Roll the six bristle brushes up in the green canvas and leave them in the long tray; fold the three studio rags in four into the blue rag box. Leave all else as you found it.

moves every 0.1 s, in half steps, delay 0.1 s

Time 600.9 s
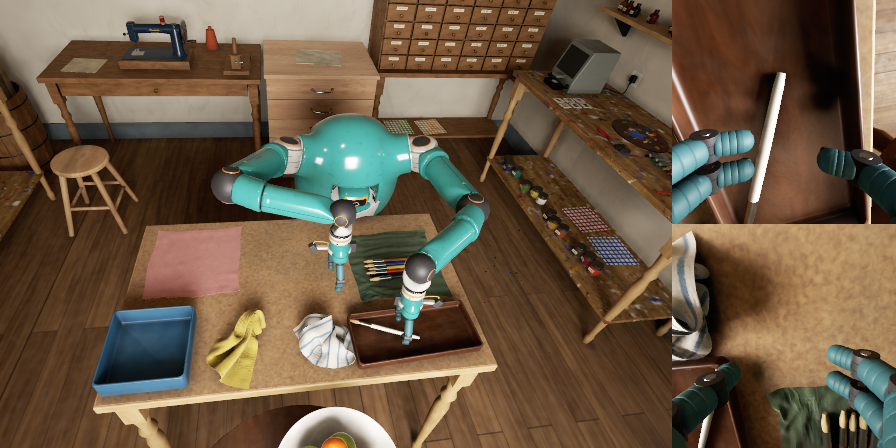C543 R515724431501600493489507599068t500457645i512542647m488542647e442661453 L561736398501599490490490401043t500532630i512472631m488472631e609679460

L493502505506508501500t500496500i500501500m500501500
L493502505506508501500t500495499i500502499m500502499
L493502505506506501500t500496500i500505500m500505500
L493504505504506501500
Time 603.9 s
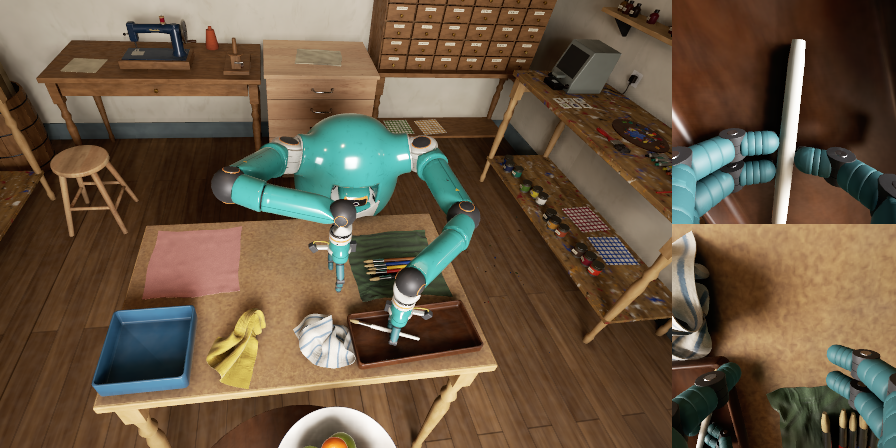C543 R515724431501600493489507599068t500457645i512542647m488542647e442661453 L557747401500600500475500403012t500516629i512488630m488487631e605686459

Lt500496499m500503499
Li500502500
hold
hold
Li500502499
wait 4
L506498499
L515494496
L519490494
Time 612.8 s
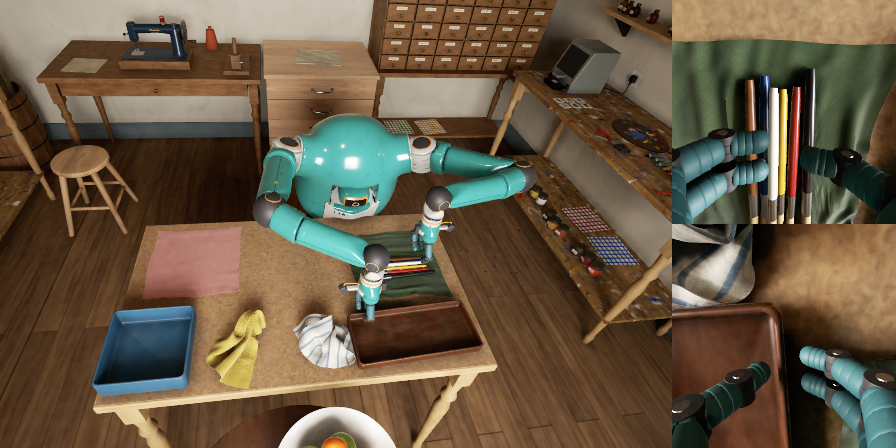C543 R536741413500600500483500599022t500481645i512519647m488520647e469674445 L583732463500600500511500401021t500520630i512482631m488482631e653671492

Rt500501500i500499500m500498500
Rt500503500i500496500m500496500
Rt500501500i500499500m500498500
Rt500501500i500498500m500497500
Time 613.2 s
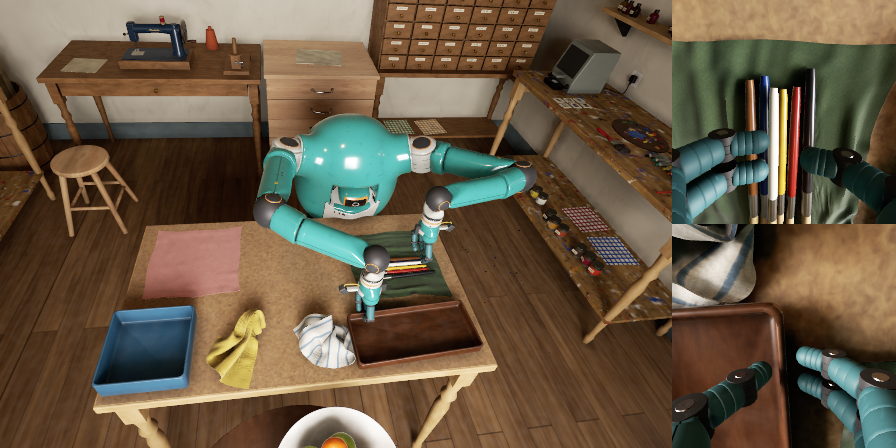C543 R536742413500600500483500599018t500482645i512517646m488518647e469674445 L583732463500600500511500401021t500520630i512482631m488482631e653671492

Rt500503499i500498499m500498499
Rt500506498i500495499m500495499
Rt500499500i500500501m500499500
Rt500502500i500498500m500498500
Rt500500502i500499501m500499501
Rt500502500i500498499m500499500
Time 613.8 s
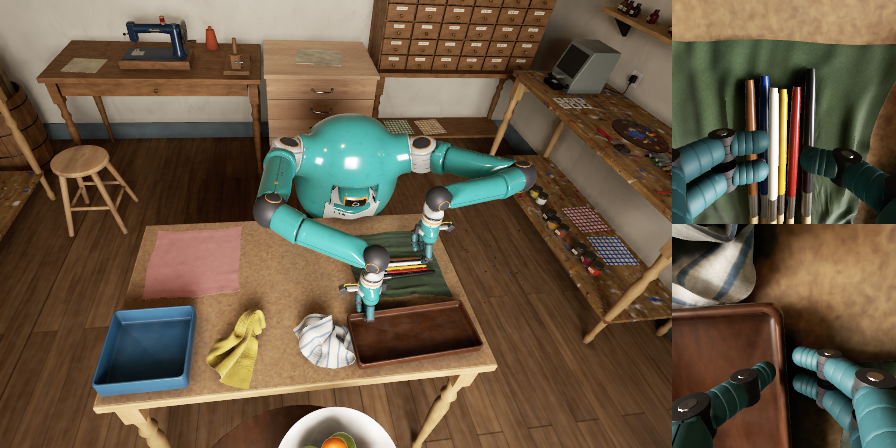C543 R536742413500600500483500599012t500485644i512514646m488514646e469674445 L583732463500600500511500401021t500520630i512482631m488482631e653671492

Rt500500501i500499500
Rt500503499i500497499m500497499
Rt500502500i500498500m500497500
Rt500502499i500499500m500499500
Rt500505498i500496499m500496499
Rt500509496i500494497m500494497
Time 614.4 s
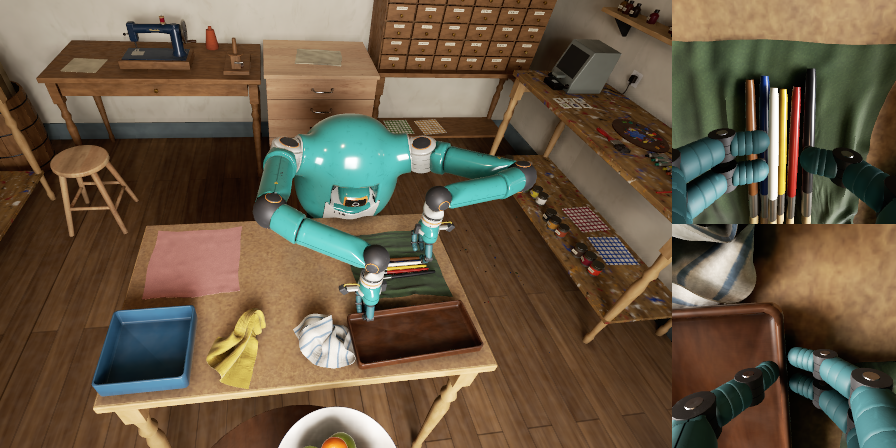C543 R536742413500600500483500599003t500490644i512509645m488510645e469674445 L583732463500600500511500401021t500520630i512482631m488482631e653671492

Ri500494498
Rt500508497i500495498m500494498
hold
hold
Ri500495498
Ri500494498
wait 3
R504500502
R510500503
R514500504500502500500
R515500506500504500500
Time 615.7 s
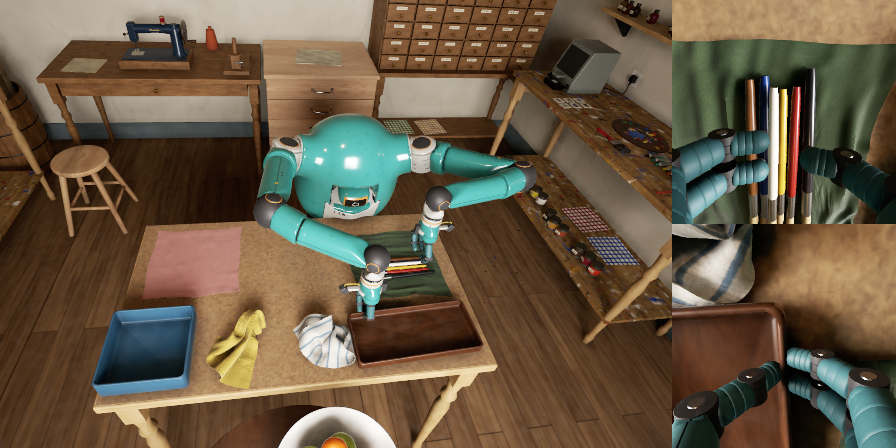C543 R537742413500600500483500599002t500491644i512509645m488509645e469674445 L583731463500600500511500401021t500520630i512482631m488482631e653671492

R515500506500504500500
R517500506500504500500
R517500506
R515500506500502500500
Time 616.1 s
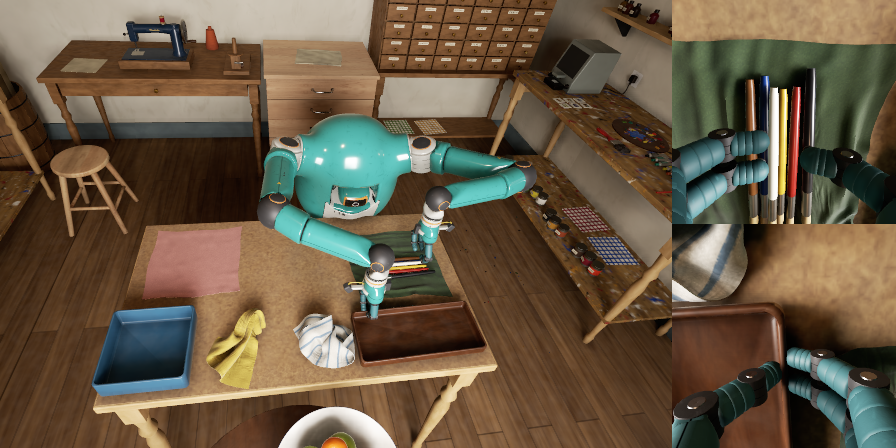C543 R540742414500600500486500599002t500491644i512509645m488509645e472674444 L583732463500600500511500401021t500520630i512482631m488482631e653671492

R512500504500504500500
R510500503
hold
hold
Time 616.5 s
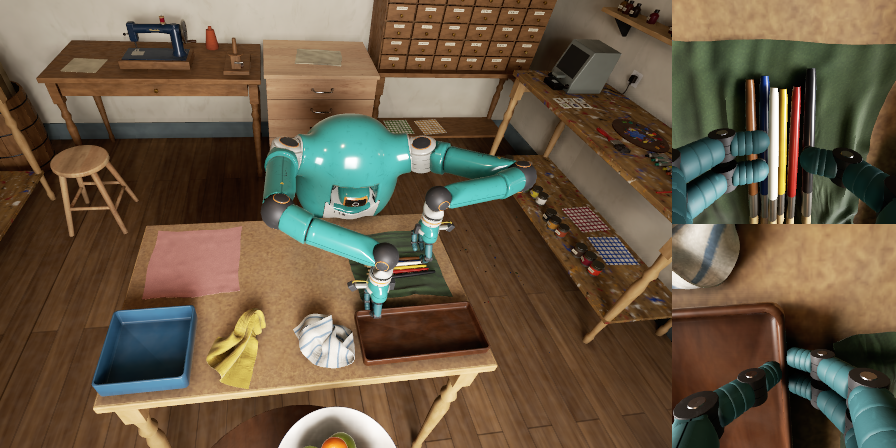C543 R543742415500600500488500599002t500490644i512509645m488509645e474674444 L583732463500600500511500401021t500520630i512482631m488482631e653671492

hold
Rt500506498i500496499m500495499
Rt500502499i500499499m500498499
Rt500499500i500501500m500501500
Rt500498500i500502500m500502500
Rt500497500i500503500m500504500
Rm500503500
Rt500498500
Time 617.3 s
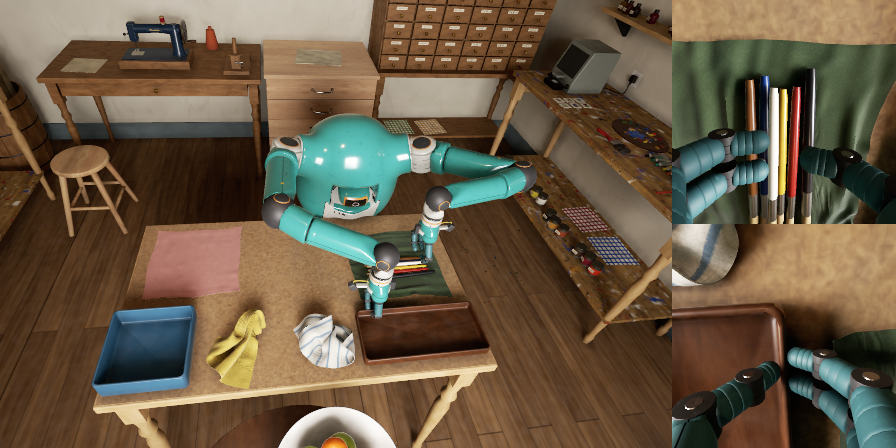C543 R543742415500600500488500599006t500488644i512511646m488511646e474674444 L583732463500600500511500401021t500520630i512482631m488482631e653671492

Rt500497500i500502500m500502500
Rt500494501i500505501m500505501
Rt500493501i500507501m500506501
hold
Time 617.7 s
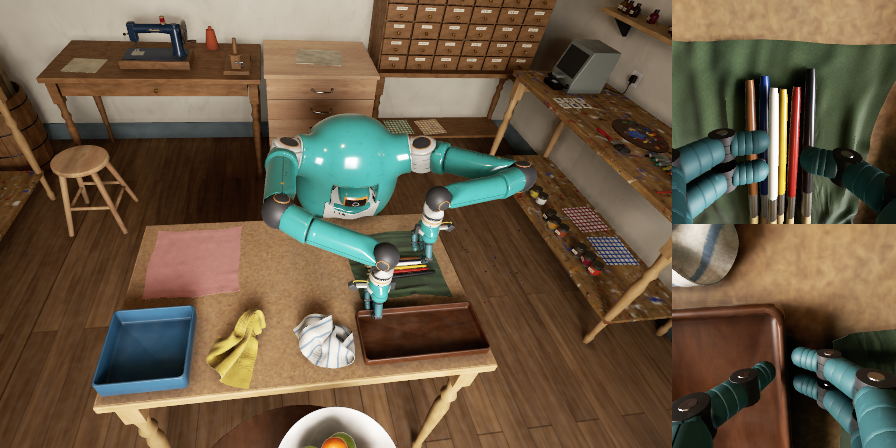C543 R543742415500600500488500599015t500483645i512515646m488516646e474674444 L583732463500600500511500401021t500520630i512482631m488482631e653671492

hold
R500498500t500497500i500504500m500504500
R502490500t500497500m500503500
R502482500t500496500i500504500m500504500
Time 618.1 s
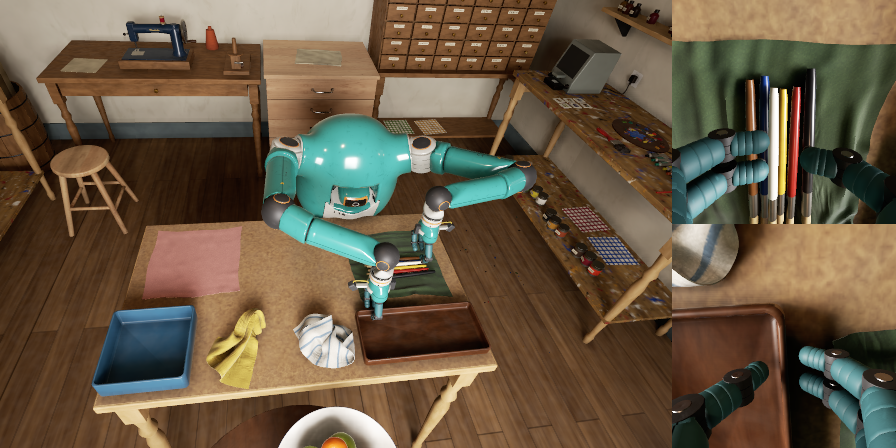C543 R543741415500600500488500599026t500478645i512521646m488521647e474674445 L583732463500600500511500401021t500520630i512482631m488482631e653671492

R502480500m500503500
R502480500t500496500i500504500m500504500
R502478500500502500500
R502478502t500497500i500503500m500503500
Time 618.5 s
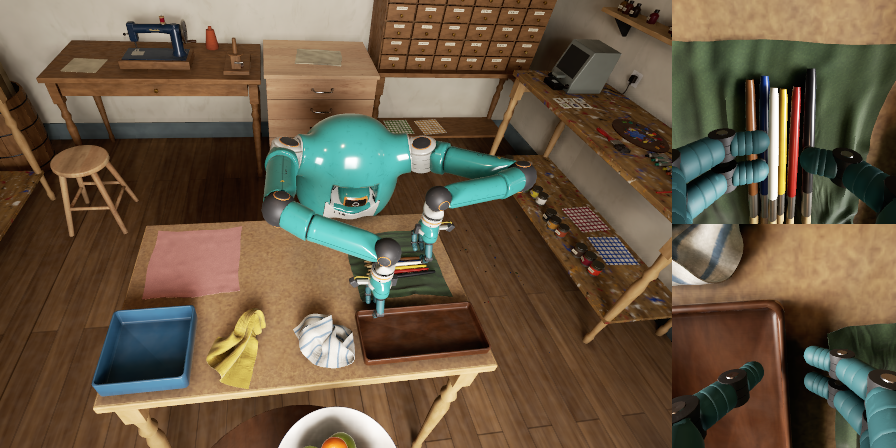C543 R543737415500600500488500599033t500475645i512524647m488524647e474672445 L583732463500600500511500401021t500520630i512482631m488482631e653671492

R509486511
R517494522t500498500m500502500
R522498529i500501500
R522498531i500501500
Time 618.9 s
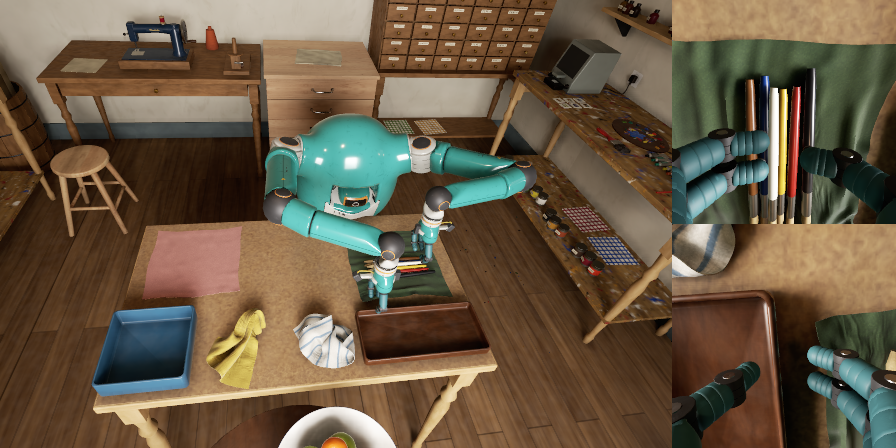C543 R546734418500600500489500599038t500472645i512527647m488527647e475670445 L583732463500600500511500401021t500520630i512482631m488482631e653671492

R520498531t500499500i500501500m500501500e512486504
R519498527e512488504
R512498516
hold
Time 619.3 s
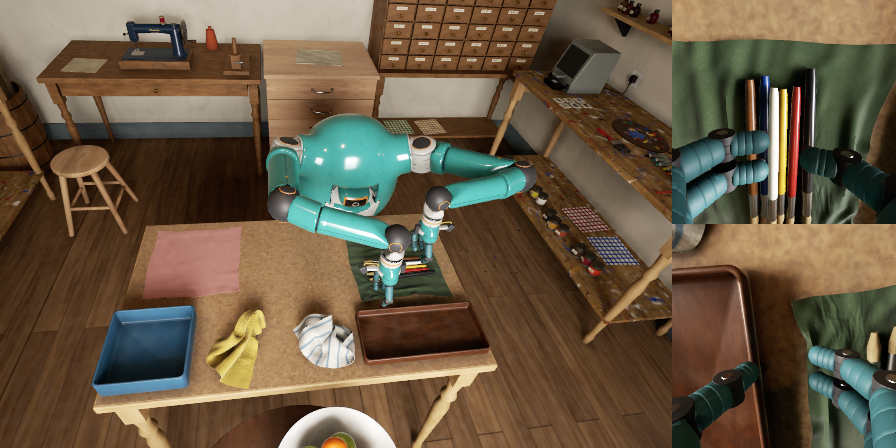C543 R550734424500600500489500599040t500471645i512527647m488528647e478668446 L583731463500600500511500401021t500520630i512482631m488482631e653671492

R500500500
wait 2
Lt500506506i500493506m500493506
Lt500521515i500476515m500477515
Lt500539517i500457517m500457517
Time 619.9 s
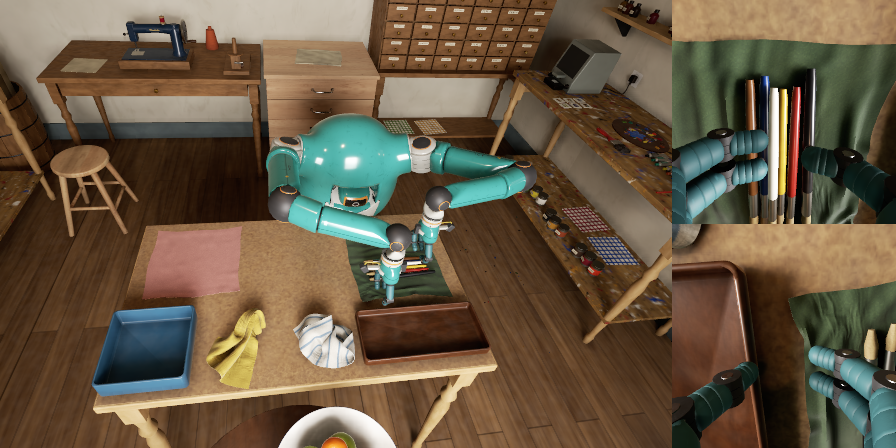C543 R550734425500600500489500599040t500471645i512528647m488528647e478668446 L583732463500600500511500401027t500523633i512479634m488479634e653671492

Lt500545510i500452509m500452509
Lt500535502
Lt500521498i500482498m500482498
Li500494499
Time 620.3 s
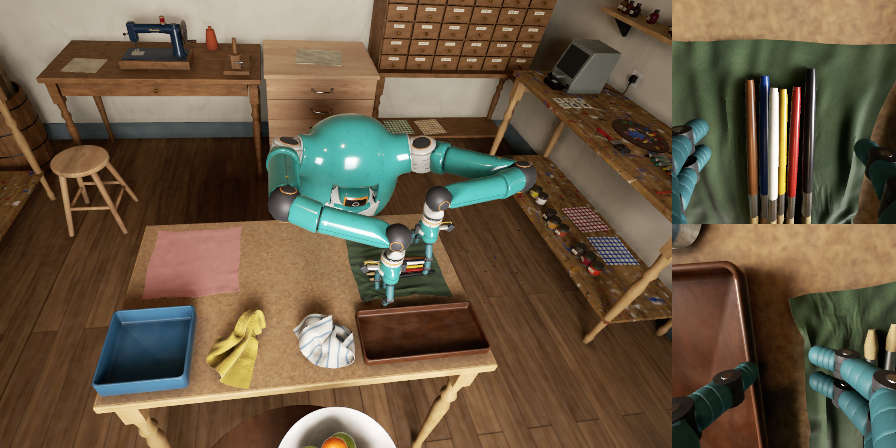C543 R550734424500600500489500599040t500471645i512528647m488528647e478668446 L583732463500600500511500401123t500569647i512430647m488430648e653671492

Lm500498499
B499500500
B490500500
B475500500
B460500500
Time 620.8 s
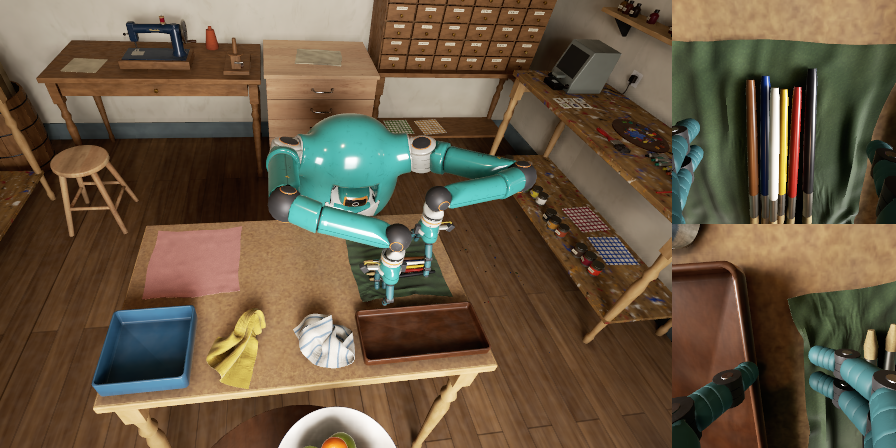C543 R550734426500600501489499599040t500471645i512528647m488528647e478668450 L583732465500600501511501401126t500575646i512426647m488426646e652671496

B452500501
B453500501
B463500500
B479500500
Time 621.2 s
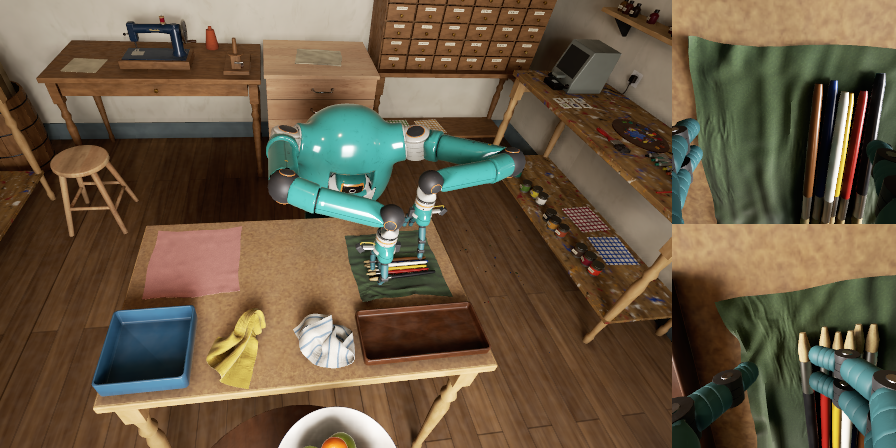C543 R548733445500600500489500599040t500471645i512528647m488528647e476668465 L581731484500600500511500401126t500575646i512426647m488426646e651671512

hold
hold
hold
hold
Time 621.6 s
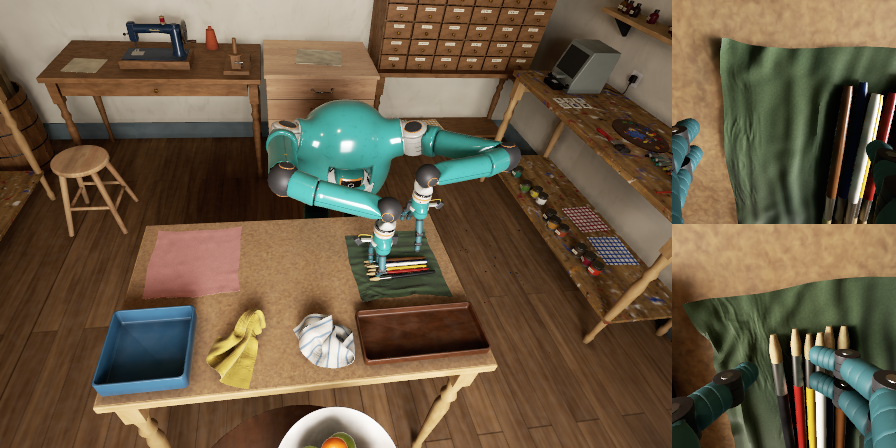C543 R548734450500600500489500599040t500471645i512528647m488528647e476668471 L581732488500600500511500401126t500575646i512426647m488426646e650671517

hold
hold
hold
R503502504t500496500i500504500m500504500 L502502488t500497500i500503500m500503500
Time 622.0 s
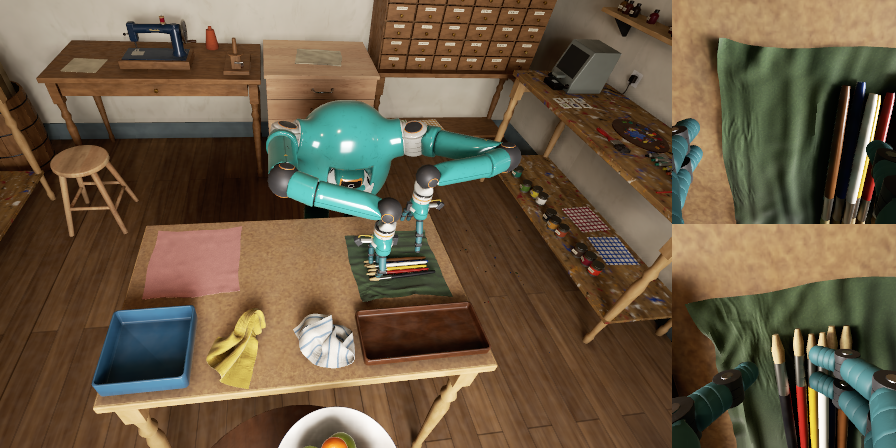C543 R548734450500600500489500599040t500471645i512528647m488528647e476668471 L581731488500600500511500401126t500575646i512426647m488426646e650671517

R507502509 L503502478t500496501i500503501m500504501
R509502511t500493500i500507500m500507500 L506504471t500497500i500503500m500504500
R510502513t500497500i500504500m500503500 L506504467i500501500m500501500
R510502513t500493500i500508500m500508500 L505504464t500496501i500503501m500504501
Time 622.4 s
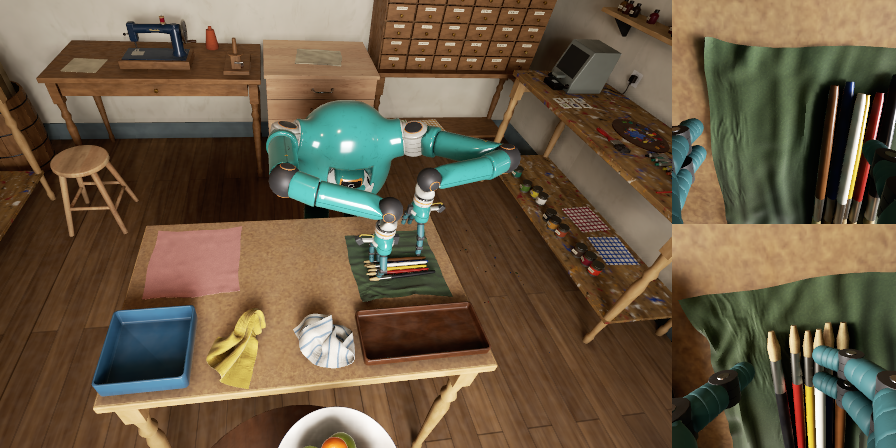C543 R549734451500600500489500599047t500467645i512531647m488532647e476668471 L581732484500600500511500401126t500572646i512429647m488430647e649672516

R510504513t500497500i500504500m500504500 L505504462t500496500i500504500m500505500
R510504513t500491500i500509500m500509500 L507506465
R510504513t500497500i500503500m500503500 L506506467t500498499i500506499
R509504511t500491500i500509500m500509500 L504508470t500498499i500502499m500504499
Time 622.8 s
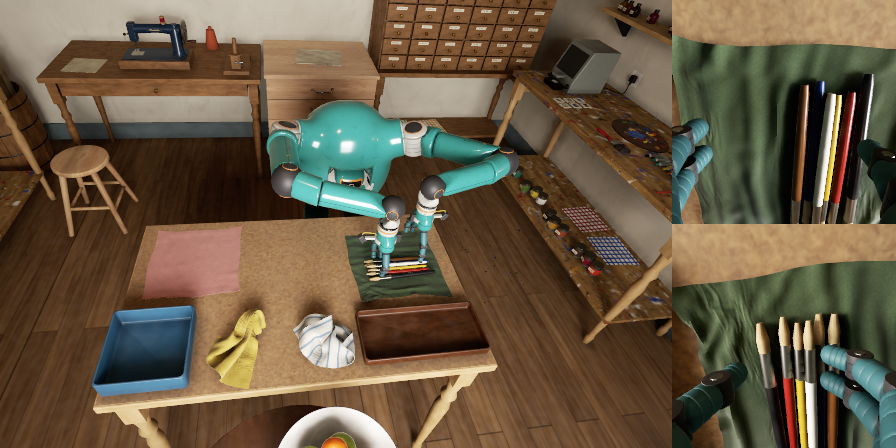C543 R551735454500600500489500599060t500461646i512538647m488538647e478669471 L582733476500600500511500401117t500568646i512433648m488435647e648673513

R509506511t500497500i500503500m500504500 L504508470t500497499i500503499
R509508509t500491500i500509500m500509500 L504510472t500497500i500504500m500504500
R507508509t500496500i500504500m500504500 L506512473t500496500m500505500
R507508509t500491500i500510500m500509500 L505514474t500496500i500505500
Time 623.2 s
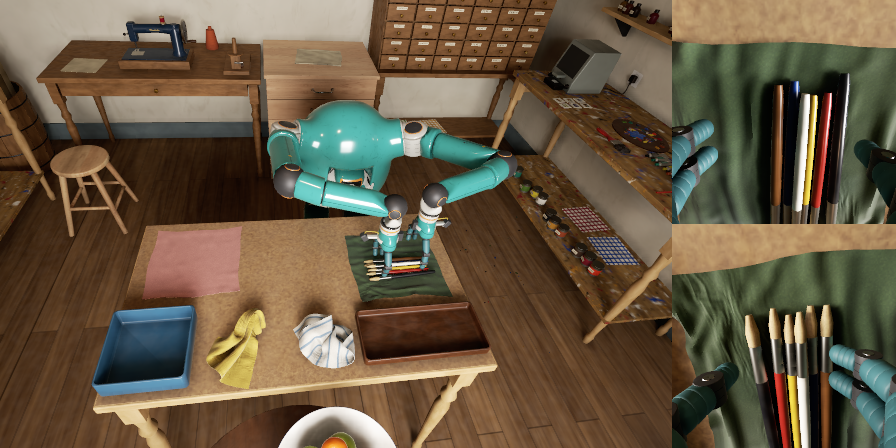C543 R553736456500600500489500599073t500454646i512544647m488545647e480669471 L583735470500600500511500401110t500565645i512438647m488439646e646675511

R505508507t500496500i500504500m500504500 L503514478t500496500i500504500m500505500
R503510504t500491500i500509500m500509500 L502514484t500497500i500504500
R503510504 L502514488t500497500i500503500
R501514504 L501516492t500497500
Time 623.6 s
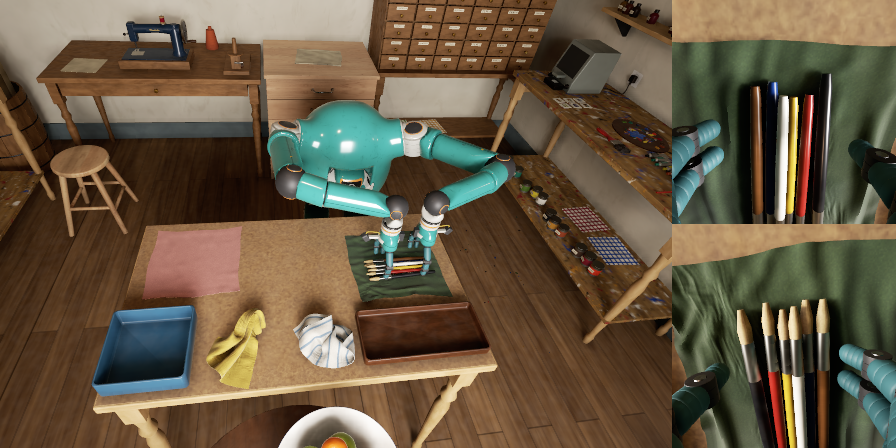C543 R554738458500600500489500599088t500447646i512552647m488552647e481670471 L584738465500600500511500401100t500560646i512442647m488444646e645677509

R502518502 L500518498i500499500
R500522500 L500518500t500498500i500503500m500504500
R500522500 L500516500i500501500m500501500
R500518500 L500514500t500498500i500503500m500502500
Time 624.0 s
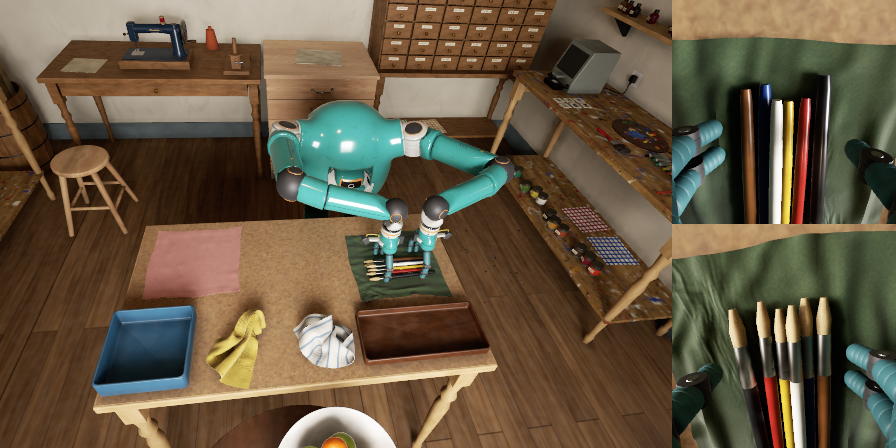C543 R555741458500600500489500599098t500442646i512557647m488557647e481672471 L584742464500600500511500401096t500557646i512444647m488445646e645679509

R502514500 L500512500t500499500i500499500m500498500
R502508500 Li500499500
Li500499500
hold
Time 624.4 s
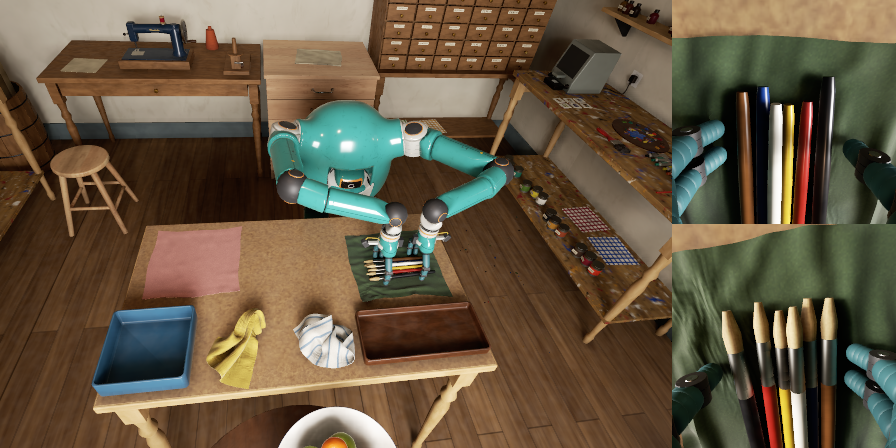C543 R555745459500600500489500599098t500442646i512557647m488557647e482674471 L584744464500600500511500401094t500556646i512445647m488446647e645680509

hold
hold
hold
R498500498
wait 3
Rt500503500 Lt500498500i500501500m500502500
R500500502t500507500i500497500m500498500 Lt500494500i500504500m500505500
